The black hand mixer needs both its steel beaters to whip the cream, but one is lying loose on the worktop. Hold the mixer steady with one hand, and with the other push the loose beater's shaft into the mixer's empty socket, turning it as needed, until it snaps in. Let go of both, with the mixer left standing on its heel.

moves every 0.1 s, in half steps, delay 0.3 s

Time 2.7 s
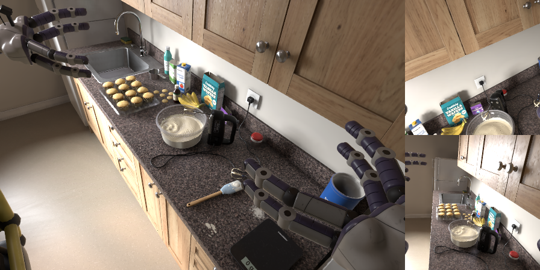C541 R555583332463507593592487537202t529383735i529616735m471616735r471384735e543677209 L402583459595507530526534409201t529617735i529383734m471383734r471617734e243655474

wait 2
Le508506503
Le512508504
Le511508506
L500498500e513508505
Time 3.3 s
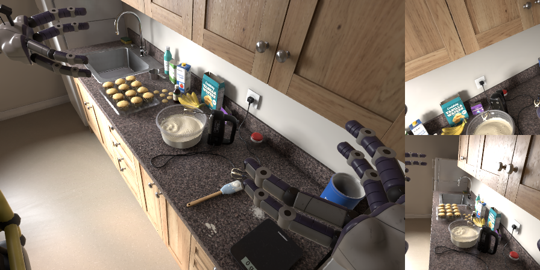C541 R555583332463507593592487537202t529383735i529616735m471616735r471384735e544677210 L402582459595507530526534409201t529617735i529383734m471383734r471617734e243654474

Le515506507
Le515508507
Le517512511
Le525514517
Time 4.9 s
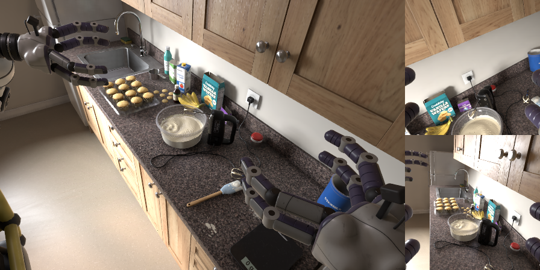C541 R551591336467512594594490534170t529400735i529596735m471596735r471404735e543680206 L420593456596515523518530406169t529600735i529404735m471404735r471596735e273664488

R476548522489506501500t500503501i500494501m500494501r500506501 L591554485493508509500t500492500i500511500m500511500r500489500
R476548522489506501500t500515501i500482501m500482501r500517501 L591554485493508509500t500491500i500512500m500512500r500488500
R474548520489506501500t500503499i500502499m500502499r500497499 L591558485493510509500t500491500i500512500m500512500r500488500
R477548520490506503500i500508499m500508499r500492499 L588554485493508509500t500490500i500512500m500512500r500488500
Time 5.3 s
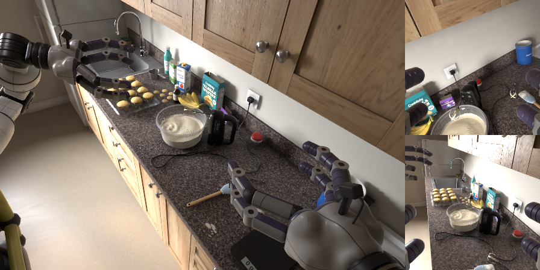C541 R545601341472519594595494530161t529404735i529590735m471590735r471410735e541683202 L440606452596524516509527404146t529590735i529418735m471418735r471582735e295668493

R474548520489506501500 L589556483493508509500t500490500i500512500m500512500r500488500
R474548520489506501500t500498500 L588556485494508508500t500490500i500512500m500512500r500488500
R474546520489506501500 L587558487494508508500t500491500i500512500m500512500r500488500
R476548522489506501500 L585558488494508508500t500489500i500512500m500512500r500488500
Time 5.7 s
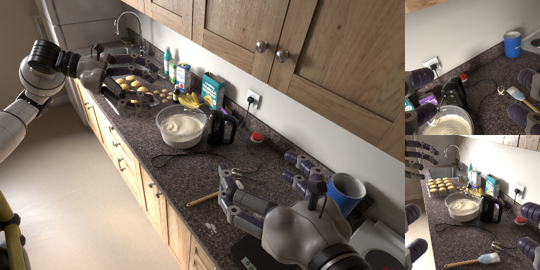C541 R540612346476526593597498525153t529409735i529588735m471588735r471411735e541684199 L460618448594532508501522402120t529578735i529433735m471433735r471567735e313673494

R476548522489506501500 L589560486492508507500t500488500i500512500m500512500r500488500
R477548520490504503500 L584560487493506505500t500488500i500512500m500512500r500488500
R474546520492504501500 L583562488495506506500t500488500i500513500m500513500r500487500
R474550520490506500500 L587564487495506506500t500487500i500511500m500511500r500494500
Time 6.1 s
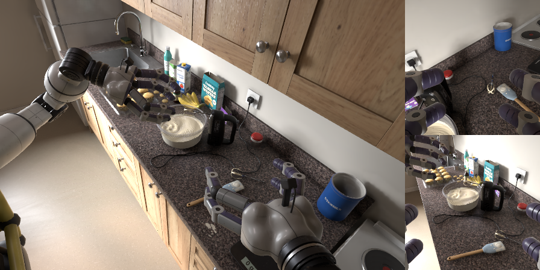C541 R535623350481534592598501520160t529407735i529592735m471592735r471408735e540684197 L479631444592540500492517402092t529565735i529447735m471447735r471553735e329678492

R476548522489506501500 L587566487493504505500t500487500i500506500m500506500r500494500
R476546522489506501500 L581566487495504503500t500487500i500503500m500503500r500496500
R476546522489506501500 L581566487495504503500t500496498i500507498m500507498r500492498
R477546520489506501500 L583568488496504505500t500497500i500501500m500501500r500498500
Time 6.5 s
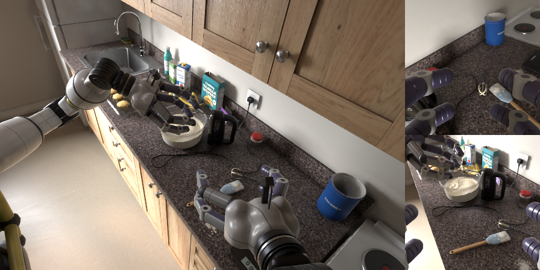C541 R530634355485541590599503516159t529407735i529592735m471592735r471407735e540685197 L498645441589545492486512402061t529549735i529462735m471462735r471539735e343683488

R478542518492504501500 L583568488496504505500t500494499i500507498m500507498r500493498
R479536517492504501500 L580568489496502502500t500487498i500514496m500514496r500485496
R479536517492504501500 L579568490496502502500t500498501i500497501m500497501r500503501
R482532514492504501500 L579568490495502503500t500503501i500492502m500492502r500508502
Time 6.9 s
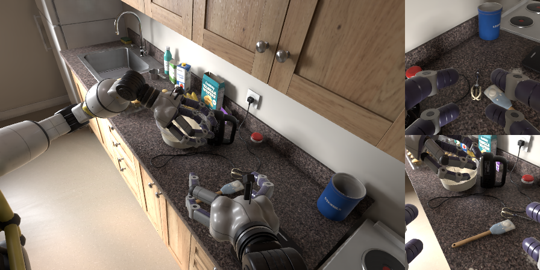C541 R524645360488548587599506510159t529407735i529592735m471592735r471407735e541684200 L517660437586550487481507402045t529539734i529468734m471468734r471533734e356688483

R486530512493504502500 L573562491496502502500
R487524510494504501500 L563552491499502502500
R486524512 L552546495499500502500e537520473
R490520510497502500500 L542536498497500500500
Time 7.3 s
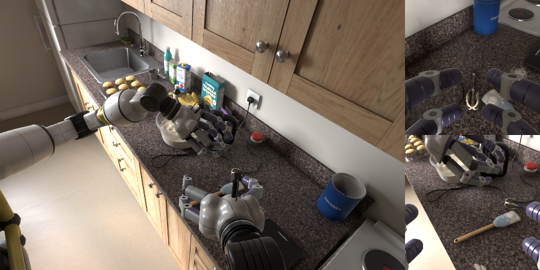C541 R520653363491553584600507506160t529407735i529592735m471592735r471407735e541685203 L534674434583553482477503403038t529533734i529469734m471469734r471531734e368692477

R491516505496502502500 L535530497497500500500
R495508503 L520518500
hold
R500500500
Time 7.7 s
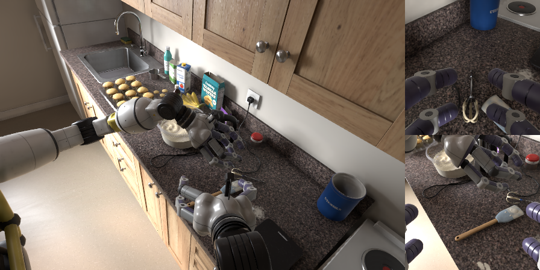C541 R518659365493556583600508504160t529407735i529592735m471592735r471407735e542685206 L546685431581554478474500403043t529535734i529466734m471466734r471535734e377695471

hold
hold
hold
L518518496
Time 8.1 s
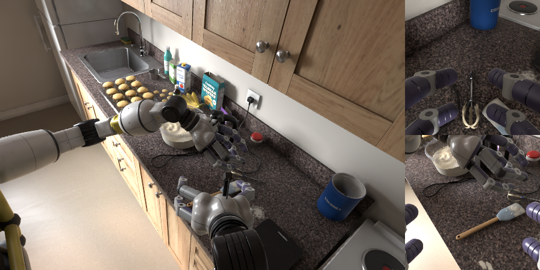C541 R517660366493557582600508503160t529407735i529592735m471592735r471407735e542685206 L549687431581554478474500403043t529535734i529465734m471466734r471535734e378696470

L535538491
L541552489
L537554491500500500500
L526552493
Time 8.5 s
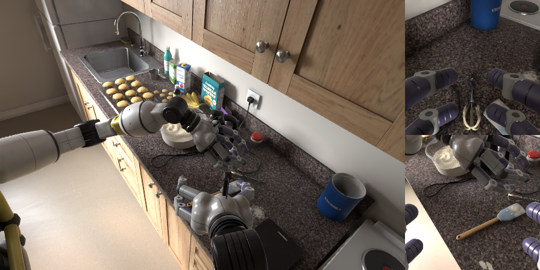C541 R517659366493557582600508503160t529407735i529592735m471592735r471407735e542685207 L551689431581554478474500403043t529535734i529465734m471465734r471535734e379696469

L517550495
L507540498t500497499i500504499m500504499r500496499
L504528498t500497500i500503500m500503500r500497500
L503514500i500503499m500503499r500497499
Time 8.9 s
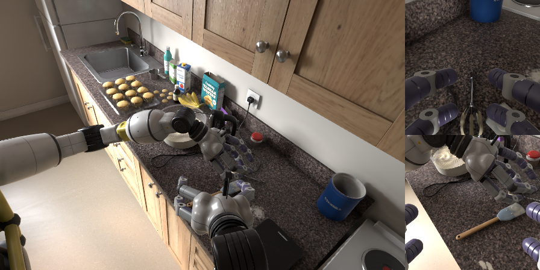C541 R517660366493557582600508503160t529407735i529592735m471592735r471407735e542685207 L558701429580555478474499404043t529535734i529465734m471465734r471535734e383700465

Lt500501501i500499501m500499501r500501501
Lt500498499i500504499m500504499r500496499
L500502500t500495498i500508498m500508498r500492498
Lt500493498i500510497m500510497r500490497
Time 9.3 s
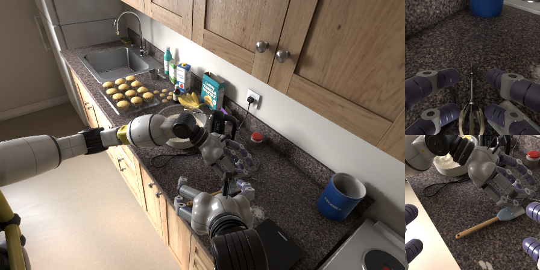C541 R517660366493557582600508503160t529407735i529592735m471592735r471407735e542685207 L559706428581554478474500403037t529532734i529469734m471469734r471532734e383703464

Li500508498m500508498r500492498
Lt500496499i500505499m500505499r500495499
Lt500496500i500504500m500504500r500496500
Li500503500m500504500r500496500
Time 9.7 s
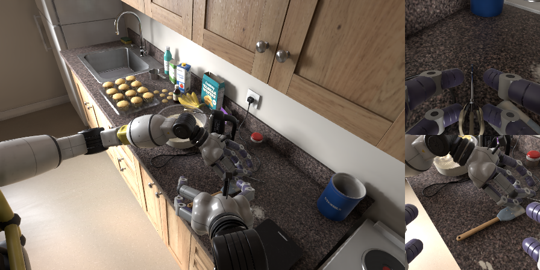C541 R517660366493557582600508503160t529407735i529592735m471592735r471407735e542685206 L559706428581555478474500403024t529526733i529476732m471476732r471524732e383703464

Lt500497500i500503500r500496500
Lt500497499i500504499m500504499r500496499
Lt500497499m500504499r500496499
Lt500497500i500503500
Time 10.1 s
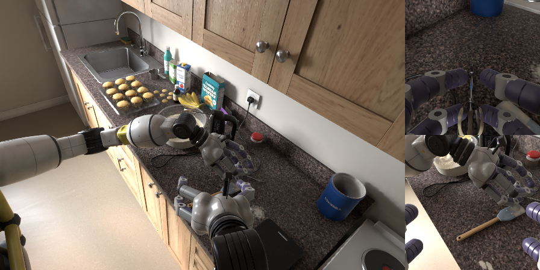C541 R517660366493557582600508503160t529407735i529592735m471592735r471407735e542685207 L559706428581555478474500403015t529522732i529481731m471481732r471519732e383703464

Lm500503500r500497500
Lt500498500i500502500m500503500r500497500
Lt500498500i500503500m500504500r500496500
Lt500498500m500504499r500496499
Lt500498500i500503500m500505499r500496499
Lt500498500r500495499
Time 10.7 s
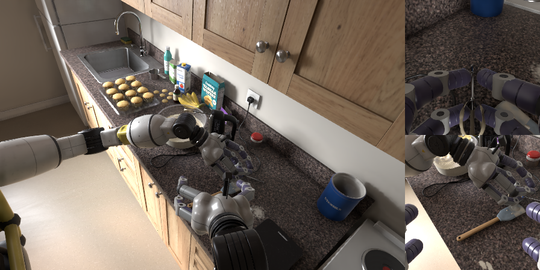C541 R517660366493557582600508503160t529407735i529592735m471592735r471407735e542685207 L559706428581554478474500403006t529517732i529486731m471484732r471516732e383703464

Lt500498500i500502500m500505499
Lt500498500i500502500m500505499r500494499
Lt500499500i500500501m500504499r500496499
Lt500499500i500501500m500505498r500495498
Lt500499500i500502499m500506498
Lt500497500i500503499m500507498r500493498
Li500503499
Li500503499m500508497
Lt500502501i500497502m500501500r500499500
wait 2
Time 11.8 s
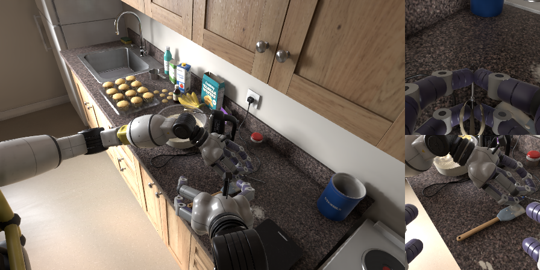C541 R517660366493557582600508503160t529407735i529592735m471592735r471407735e542685207 L559706428581554478474500403000t529513733i529489732m471486733r471514733e383703464

Lt500498499i500503499m500505498r500495498
Lt500496498i500507497m500509497r500492497
hold
Lt500496499r500491497
Lt500502501i500497501m500501500r500498500
Lt500502501
Li500498501
Lt500498499i500503499m500506498r500494498
Lt500495498i500507497m500509496r500491496
hold
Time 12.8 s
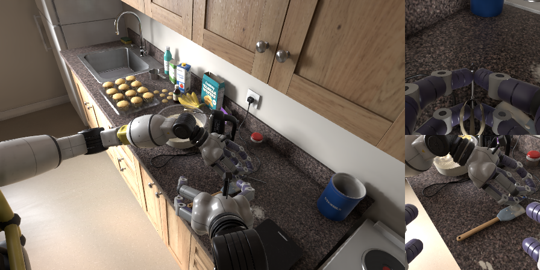C541 R517660366493557582600508503160t529407735i529592735m471592735r471407735e542685207 L559706428581554478474500403000t529512733i529490732m471486734r471514734e383703464

Lr500491496
Lt500502501i500498501m500502499r500498499
hold
Lt500501501
Lt500499500i500501500m500504499r500496499
Lt500496498i500505498m500508497r500492497
Lt500495498i500507498m500509497r500491497
Li500506498m500510497r500490497
Lt500501501i500499501m500503500r500497500
hold
hold
Lt500499499i500501499m500504498r500496498
Lt500496498i500505497m500508496r500492496
Lt500495498i500507497m500510496r500490496
Lt500498499i500503499m500507497r500493497
Lt500501501i500499501m500503499r500497499
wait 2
L497480500t500497498i500504498m500507497r500493497
L494458501t500494498i500507497m500510496r500490496
L490432503t500495498
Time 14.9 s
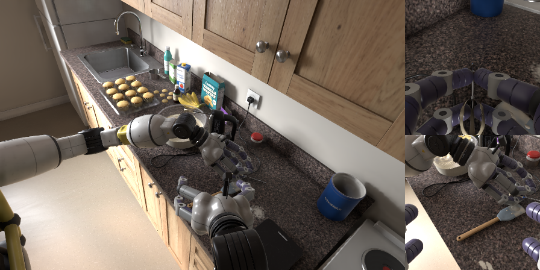C541 R517660366493557582600508503160t529407735i529592735m471592735r471407735e542685207 L559706428581554478474500403000t529513734i529489733m471486734r471514734e383703464

L490418503t500501500i500499500m500503499r500497499e512460507
L490404503t500501500e516454505
L489400501
L483398505t500498499i500502499m500505498r500495498
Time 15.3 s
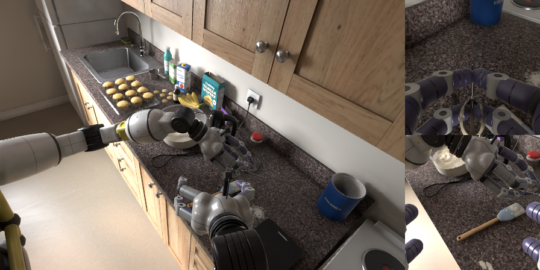C541 R517660366493557582600508503160t529407735i529592735m471592735r471407735e542685207 L558695429581554478474500403000t529512733i529490733m471486734r471514734e383699465

L479400511503500500500t500496499i500506498m500509497r500491497
L466408517507500498500t500495498i500507497m500510496r500490496
L452416523508500496500t500498499i500503499m500507497r500493497
L436434534511500496500t500501501i500499501m500503499r500497499
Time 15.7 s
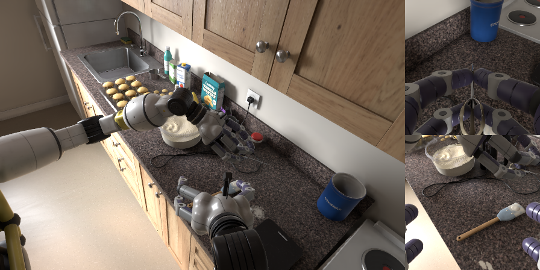C541 R517660366493557582600508503160t529407735i529592735m471592735r471407735e542685206 L555674430581554479474500403000t529512733i529489733m471486734r471514734e386688467

L426452543512500494500e446492537
L418472550515500494500
R501502506 L415490550516502492500t500497498i500504498m500507497r500493497
R509502527498500499500 L414498552518502494500t500495497i500508497m500510496r500490496
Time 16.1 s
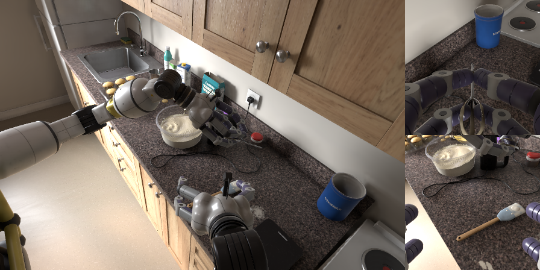C541 R517660366493557582600508503160t529407735i529592735m471592735r471407735e542685206 L543657436583553484476509403000t529513734i529489733m471486734r471514734e380679473

R517500554 L411504552518500494500i500507497
R524498577 L413506553517500495500t500501500i500499500m500503499r500497499
R530498592 L411508552517500495500
R532498599 L413506553518502494500
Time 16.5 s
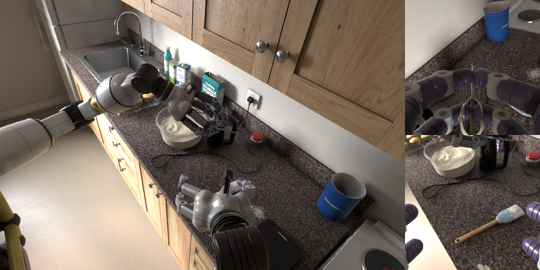C541 R518660370493557582600508503160t529407735i529592735m471592735r471407735e542685208 L524654447586550491477523405000t529512733i529490733m471486734r471514734e363681482

R534498600 L413506553518500494500t500498500i500502499m500505498r500495498
R532496599 L411504552517500495500t500496499i500506498m500509497r500491497
R532496599504506498500 L412506551517500495500t500495498i500507497m500510496r500490496e391508513
R534498600 L414508555518500494500t500498499i500503499m500507497r500493497e384508508
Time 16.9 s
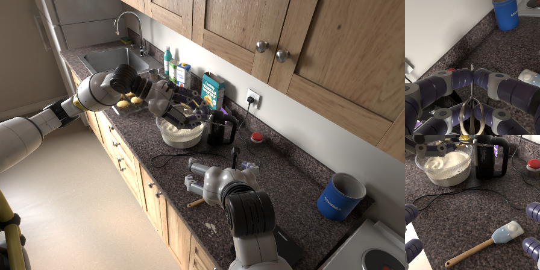C541 R525660389491558581600509504160t529407735i529592735m471592735r471407735e543683226 L505655458589545499480537409000t529513733i529489733m471486734r471514734e341684489

R532500601 L421516555519500495500t500501501i500499501m500503499r500497499e382504504
R531500600 L441530556522500494500e398510497
R529506599 L465548554525502494500e415514492
R525516601 L489556547522500494500t500497498i500504498m500507497r500493497
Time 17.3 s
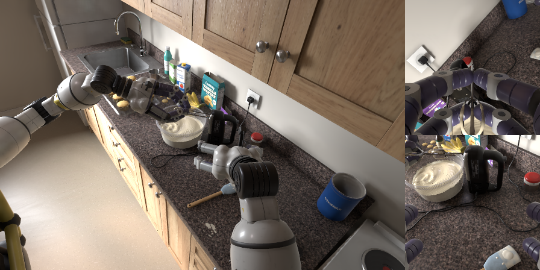C541 R532659411492558581600509504160t529407735i529592735m471592735r471407735e542681245 L486656470592540506483551415000t529512733i529490733m471486734r471514734e316686492

R519526599 L500552538518500496500t500495498i500508497m500510496r500490496
R510536597 L506544528515500497500t500495498i500507497
R506542593 L504534524512500497500t500501500i500499500m500503499r500497499
R501550587 L501520511t500501500
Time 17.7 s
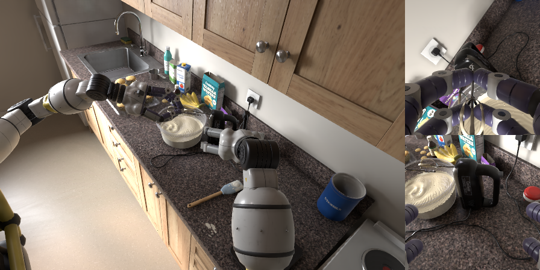C541 R537662433491558581599509504160t529407735i529592735m471592735r471407735e538677264 L480665481593534511485565425000t529512733i529489733m471486734r471514734e298688490

R496550576 L500506503
R496542560 L501498498500498500500t500498499i500502499m500505498r500495498
R497538553 Lt500496498i500506497m500509496r500491496
R498532544 Lt500495498i500507497m500510496r500490496
